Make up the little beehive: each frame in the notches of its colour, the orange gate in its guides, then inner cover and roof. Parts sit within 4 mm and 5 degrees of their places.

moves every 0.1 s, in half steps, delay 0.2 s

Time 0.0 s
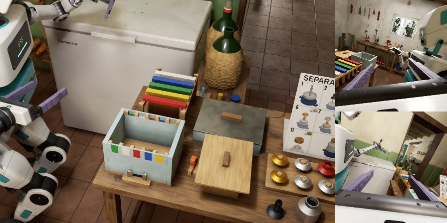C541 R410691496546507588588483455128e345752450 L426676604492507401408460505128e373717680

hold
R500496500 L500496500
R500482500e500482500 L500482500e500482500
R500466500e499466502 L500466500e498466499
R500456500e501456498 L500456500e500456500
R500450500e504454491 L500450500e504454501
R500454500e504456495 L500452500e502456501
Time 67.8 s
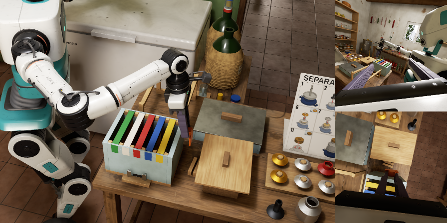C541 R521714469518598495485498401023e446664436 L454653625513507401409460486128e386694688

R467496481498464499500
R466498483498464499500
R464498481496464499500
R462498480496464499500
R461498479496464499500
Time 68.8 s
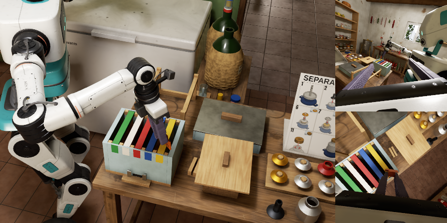C541 R502712459523597502549490414023e422664424 L454653625513507401409460486128e386694688

R462498480497464498500
R464498481496464499500
R466500483496464499500
R467502484496464499500
R471502486496464499500e466504495
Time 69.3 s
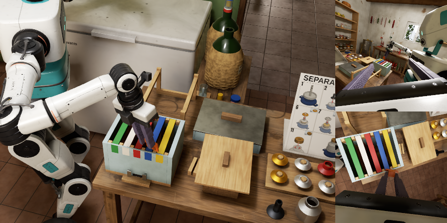C541 R491711453523597507578486439023e409663421 L454653625513507401409460486128e386694688

R472504487496464499500e472506497
R478504489497468500500e472504497
R480506490498472499500e474502498
R475516487498482499500
R470530483498492499500
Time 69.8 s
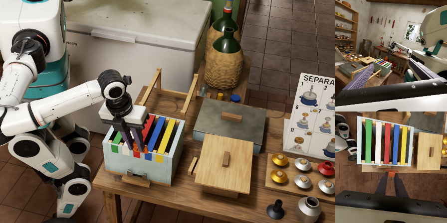C541 R483712449521597511593483468023e400663420 L454653625513507401409460486128e386694688

R477552488
R491570496
R498580499
R500576500
R498554499
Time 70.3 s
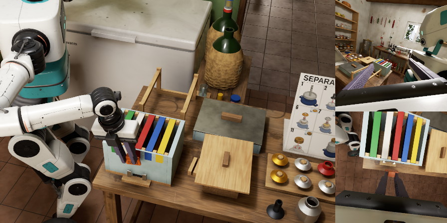C541 R478726447521597511595482474023e391663420 L454653625513507401409460486128e385694688

R498532499e503506500
R500516500
hold
hold
hold
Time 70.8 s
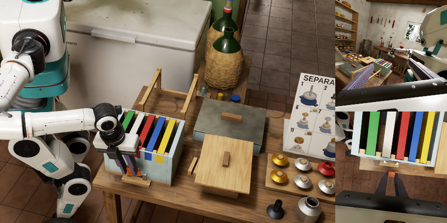C541 R478737447521597511595482474023e391663420 L454653625513507401409460486128e385694688

R503502507
R504504515
R507508527
R510510534
R509510529
R506506519
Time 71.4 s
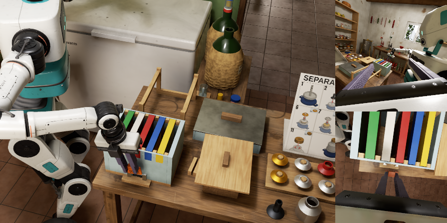C541 R479738450521597511595482474023e394663420 L454653625513507401409460486128e385694688

R503508510
R502512504
R500512503
R500510503
R495508504
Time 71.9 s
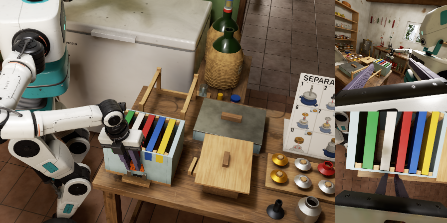C541 R480741454521597511595482474023e397663420 L454653625513507401409460486128e385694688

R492506504502498501500
R496508505501498506500
R500512503502500511500
R504520501503500520500
R506526499504500525500
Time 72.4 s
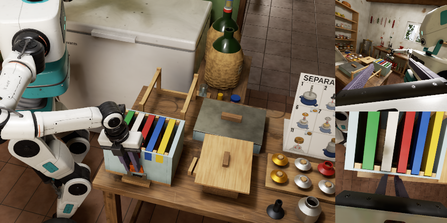C541 R480743455520597510595483475023e398663420 L454653625513507401409460486128e385694688

R506526499503500520500
R503522500500500510500
R501512498
hold
hold
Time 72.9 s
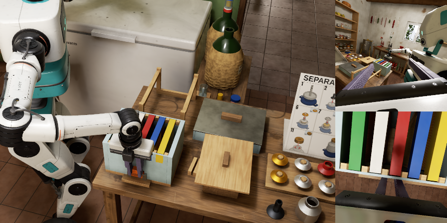C541 R481749454504599512597500475023e410665421 L454653625513507401409460486128e385694688

hold
R500498500500500500510
hold
hold
hold
hold
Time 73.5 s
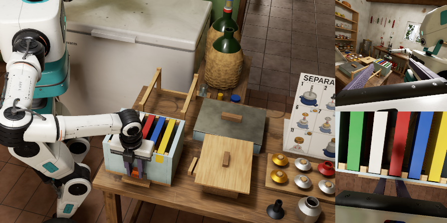C541 R481749454504599512597500475033e410665421 L454653625513507401409460486128e385694688

hold
R500490500
R500474500
R500450500
R500428500
R500412500
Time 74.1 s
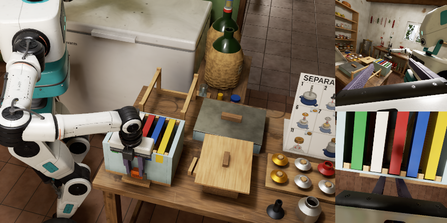C541 R481745454504599512597500475033e410664421 L454653625513507401409460486128e385694688

R502408501
R513422502
R525440503
R531464505500508500500
R531482505501516498506
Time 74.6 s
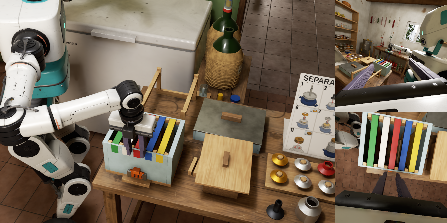C541 R483722454504599512597499474033e409664421 L454653625513507401409460486128e385694688

R535492506504524495500
R541494505505532494511
R547494507503536492500
R553496506503536492504
R559498508505536494500
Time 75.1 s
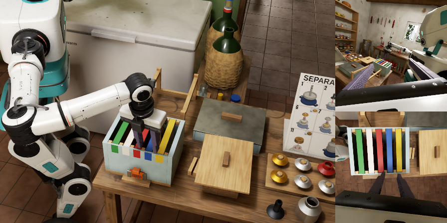C541 R492718456509599513590498457044e416664422 L454653625513507401409460486128e385694688

R561500507505536494505
R561500507504536491500
R561500507504536491504e531494512 Le500500500
R561500507503534492500
R561498507503534492505
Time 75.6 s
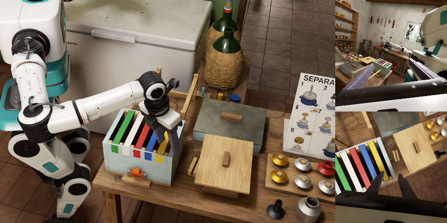C541 R508718458520597512570495429053e425664425 L454653625513507401409460486128e385694688

R561500507503536492500
R563498506503536492504
R563500506504536491500
R561500507504536491505
R560498506503536492500
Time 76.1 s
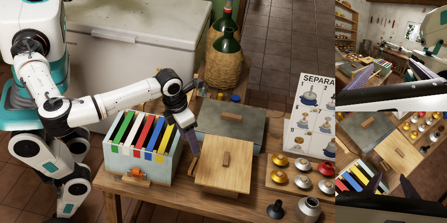C541 R527717460530595507538494408066e436663430 L454653625513507401409460486128e385694688

R560500506503536492504
R557502507503534492500
R551502505503534492505
R546504501503536492500
R540506502503534492500
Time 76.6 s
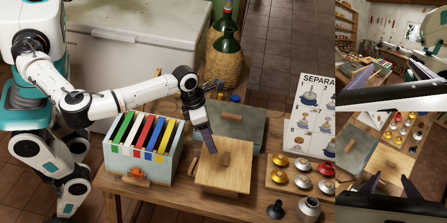C541 R544717462537593498504496400080e447664437 L454653625513507401409460486128e385694688

R535508503503528492500
R530514502504520495500
R530528502
R529542504500502497503
R518540503
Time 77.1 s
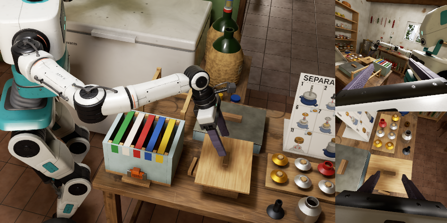C541 R554721463541591491478500402080e455665444 L454653625513507401409460486128e385694688

R504528501500500500500
R498514499
R500504500
hold
hold
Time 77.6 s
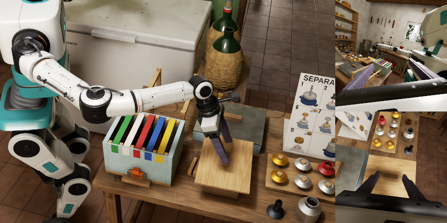C541 R557728463541591491478500403083e457668448 L454653625513507401409460486128e385694688

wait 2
R500508500
R500518500
R500530500498500499500e498504499
R502538501
R502534501
R500524500
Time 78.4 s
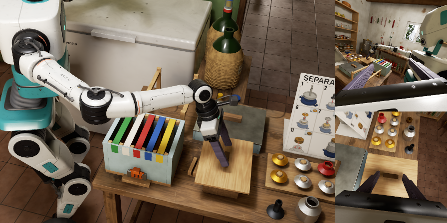C541 R557733463541591490478500403083e457669447 L454653625513507401409460486128e385694688

R500510500
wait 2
R500500500500500500460
R500500500500500500460
R500500500500500500460
R500500500500500500460
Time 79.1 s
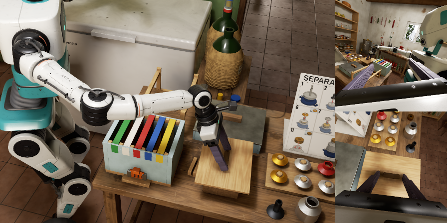C541 R557738463542590490478500403083e458670448 L454653625513507401409460486128e385694688

R500500500500500500478
hold
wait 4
R500488500
R500474500
R500450500
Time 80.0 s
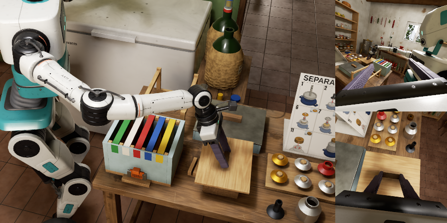C541 R557738463541590490478500403059e458670448 L454653625513507401409460486128e385694688

R497432500
R485432504
R474442506
R471460506500492500500
R473478507500482500500
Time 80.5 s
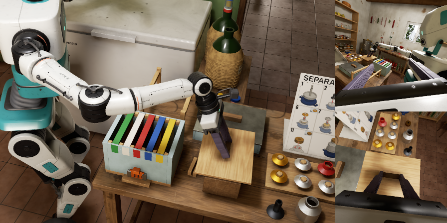C541 R556724463541590490478500402059e456666446 L454653625513507401409460486128e385694688

R471484509500472500500
R466484513502466501500
R461484514502466501500
R455486514500466500500
R452488515500464500500
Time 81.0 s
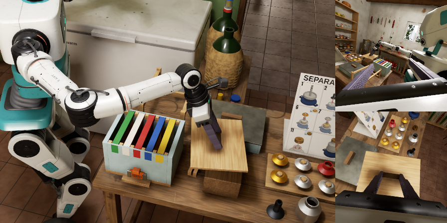C541 R547717466543590499497500400059e449664439 L454653625513507401409460486128e386694688

R449488515500464500500
R447488516500464500500
R444488516499464502500
R444488516500464503500
R444488516502464501500
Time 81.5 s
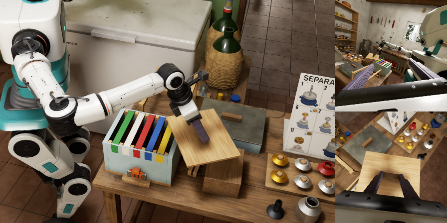C541 R535714470542590512528499404059e438664431 L454653625513507401409460486128e386694688

R444488516500464500500
R445488515500464500500
R443488513502464501500
R442488515502466501500
R445488515500466500500
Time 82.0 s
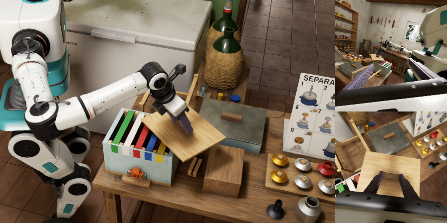C541 R518710474534590526562499422059e428664426 L454653625513507401409460486128e385694688

R445488515499464502500
R448492514499464502500
R452494512500464500500
R456496510500464500500
R461498509500466500500
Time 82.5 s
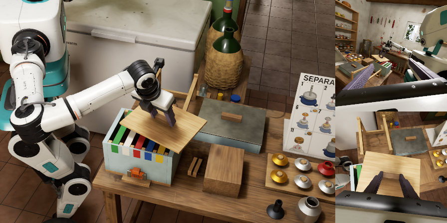C541 R504707478524590535583499445059e421663423 L454653625513507401409460486128e386694688

R465502507502474501500
R468508507502482501500
R471522506500490500500
R475536507
R486536502
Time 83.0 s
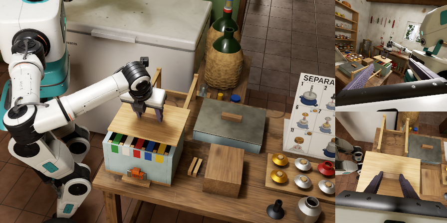C541 R492708481512590541596499473059e417663422 L454653625513507401409460486128e385694688

R496526499
R498514499
hold
hold
hold
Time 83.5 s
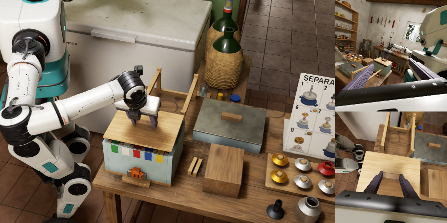C541 R488716481512590542597499474059e413663421 L454653625513507401409460486128e385694688

hold
R502498501
hold
R502498501
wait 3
R500508497
R500518497499500502500
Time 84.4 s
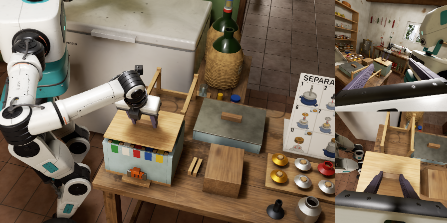C541 R489715481512590541597499474059e413663422 L454653625513507401409460486128e385694688

R500522497
R500520500500500500513
hold
R500502500
hold
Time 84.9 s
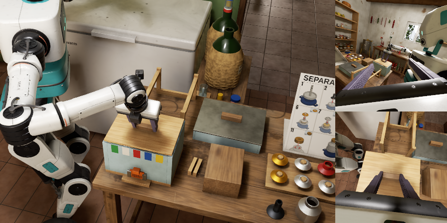C541 R489719481511591541597500474059e413664422 L454653625513507401409460486128e385694688

hold
hold
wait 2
R500490500
R500476500
R505462504
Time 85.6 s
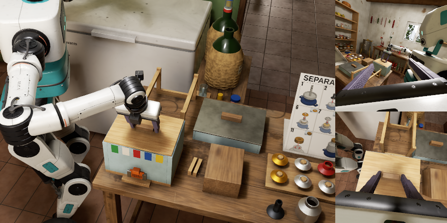C541 R489720481511590541597500474072e413664422 L454653625513507401409460486128e385694688

R510454507
R521464512500504500500
R532480518500510500497
R539492521501520498500
R544496522502528497500
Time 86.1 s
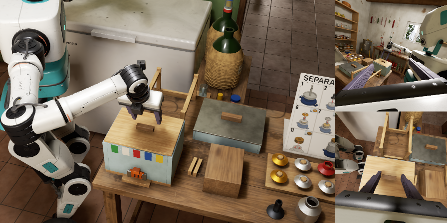C541 R491711483512590541596499473072e417664422 L454653625513507401409460486128e385694688

R546502526501534496500
R553506529500536497500e532496511 Le500500500
R561510532502534497495
R565510532502534497493
R564514534502536497500
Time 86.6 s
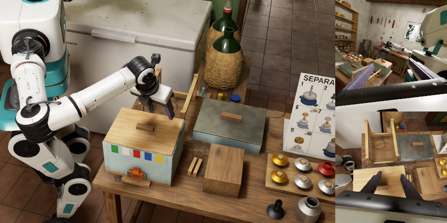C541 R504710489524590537586498449069e425664425 L454653625513507401409460486128e385694688

R564514534501536496497
R564514534502536497500
R564512534502536497500
R564512531501536496500
R564512531501536496495e555498540
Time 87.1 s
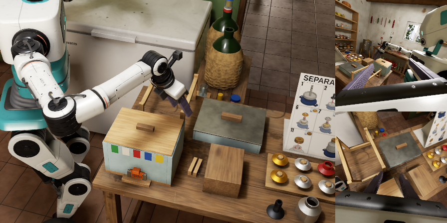C541 R520713498536589529566497425059e440664432 L454653625513507401409460486128e385694688

R563514533502534497500e555498547
R563512533502534497500e553498553
R563512533502536497500
R561512532501536496495
R561514532501536496500
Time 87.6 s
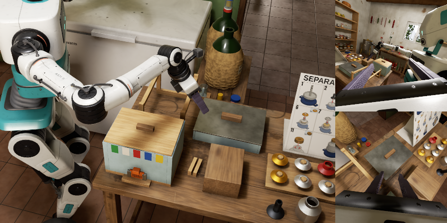C541 R539718508546587515534498406054e455664445 L454653625513507401409460486128e385694688

R561512532502536497500
R559512531502534497500
R556514528501534496495
R550516524501534496500
R544518522501534498500
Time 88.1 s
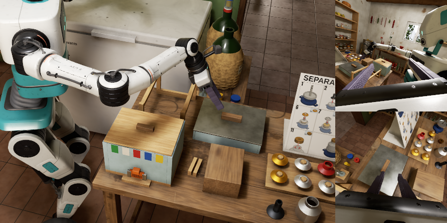C541 R555721516551586501504499400049e469665465 L454653625513507401409460486128e385694688

R534518517501528498500
R528522515500518497500
R527536514500508497500
R522548514
R513542507
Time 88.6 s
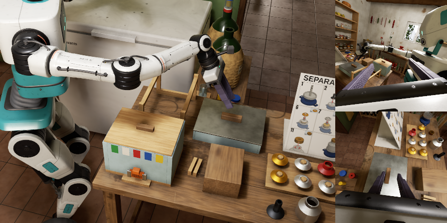C541 R567726523550585486474500403044e475668486 L454653625513507401409460486128e385694688

R503528502501500498500
R500514500
hold
hold
hold
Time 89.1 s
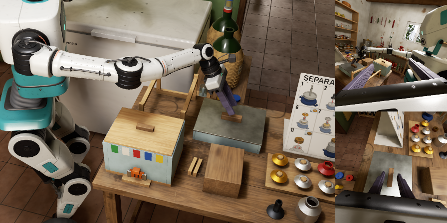C541 R571736525551585485472500404044e475672491 L454653625513507401409460486128e385694688

R500508500
R502520501
R502536501
R502544501
R500538500
R500524500
